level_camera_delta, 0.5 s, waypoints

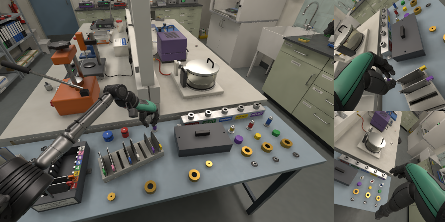R 398 102 358, 0 100 0, -4 0 100, 96, tips 15 -12 123, 21 106 124, 4 106 125, -13 107 122, -28 104 102. L -74 492 479, 0 100 1, -86 0 -51, 9, tips 15 -35 124, 24 -58 125, 7 -59 125, -10 -41 66, -21 -39 59. Base. Head -2 41. Camera 649, 0 66 75, 100 0 0

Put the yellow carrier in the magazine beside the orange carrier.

R499499499 L511566504501503500499t500499500r500501500l500500500 B500500500
